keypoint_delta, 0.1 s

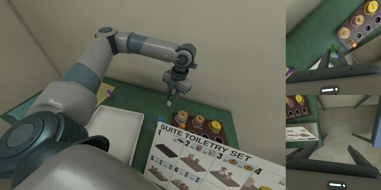R 571 227 -124, 0 100 0, 82 0 -57, 128. L 151 421 358, 0 100 0, 65 0 -76, 29. Base. Head 34 46. Camera 601, 0 72 70, 100 0 0

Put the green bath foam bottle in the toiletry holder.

R500500500501501499501501499 L551499454496500502506501499 B500500500 E499500
